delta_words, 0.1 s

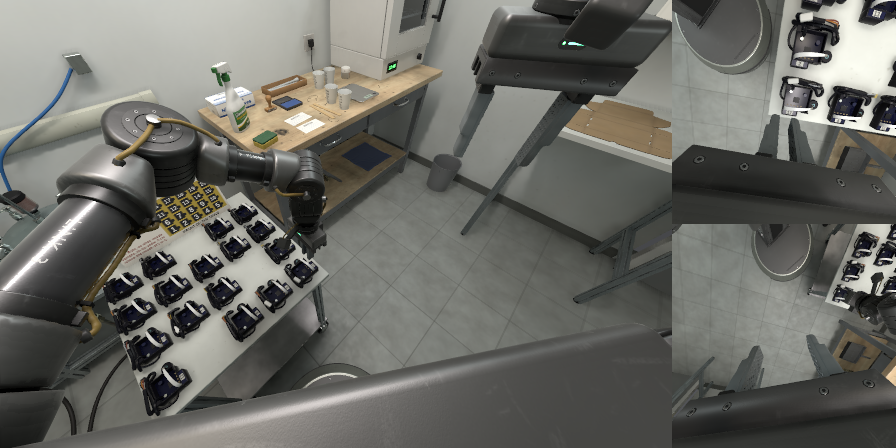R 189 155 240, 0 100 0, -96 0 26, 62. L -84 578 354, -7 100 -6, -68 0 74, 14. Base. Head -9 51. Camera 1464, 0 78 63, 100 0 0

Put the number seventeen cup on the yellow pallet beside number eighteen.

R right 0 L right 8 down 52 away 11 ccw 2 E499500
